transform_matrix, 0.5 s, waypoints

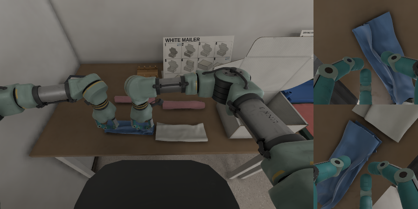R 436 63 75, 0 0 -100, -100 1 0, 23, tips 0 -34 147, 11 6 147, -11 6 147. L 436 212 75, 0 0 -100, 100 -1 0, 22, tips 0 34 147, 10 -6 147, -10 -6 147. Base. Head 0 50. Camera 104 2 625, 64 0 -77, 0 -100 0
right matrix: -0.009 -1.000 0.001 0.436 -1.000 0.009 -0.001 0.063 0.001 -0.001 -1.000 0.075; gripper: 0.023; thumb: 0.000 -0.034 0.147; index: 0.011 0.006 0.147; middle: -0.011 0.006 0.147
left matrix: 0.005 1.000 0.004 0.436 1.000 -0.005 -0.004 0.212 -0.004 0.004 -1.000 0.075; gripper: 0.022; thumb: 0.000 0.034 0.147; index: 0.010 -0.006 0.147; middle: -0.010 -0.006 0.147
base: 0.000 0.000 0.000
head: 0.001 0.872

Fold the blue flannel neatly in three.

right matrix: -0.142 -0.990 -0.002 0.436 -0.990 0.142 -0.004 0.076 0.004 0.002 -1.000 0.049; gripper: 0.022; thumb: 0.000 -0.034 0.146; index: 0.010 0.006 0.146
left matrix: 0.005 1.000 0.003 0.444 1.000 -0.005 0.004 0.214 0.004 0.003 -1.000 0.050; thumb: 0.000 0.034 0.146; index: 0.010 -0.006 0.146; middle: -0.010 -0.006 0.146
